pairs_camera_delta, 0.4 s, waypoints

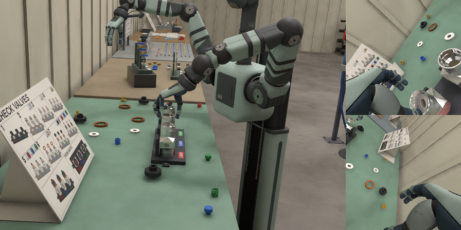R -257 -322 1797, -6 95 30, -52 22 -82, 60, tips 13 3 105, 20 76 106, 5 75 106, -8 34 55. L -16 -2 1349, -9 95 28, 99 11 -8, 48, tips 13 -9 105, 20 -70 105, 5 -69 105, -8 -34 55. Base. Camera 547, 5 -96 -29

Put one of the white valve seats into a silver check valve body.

R: position x=+0 y=+0 z=-1 thumb thumb_x=+0 thumb_y=+0 thumb_z=+0 index index_x=+0 index_y=+0 index_z=+0 middle middle_x=+0 middle_y=+0 middle_z=+0 ring ring_x=+0 ring_y=+0 ring_z=-1 | L: position x=+1 y=-11 z=-4 rotation rx=+0.1 ry=+0.0 rz=+0.0 grip=-1 thumb thumb_x=+0 thumb_y=+0 thumb_z=+0 index index_x=+0 index_y=+0 index_z=+0 ring ring_x=+0 ring_y=+0 ring_z=+0
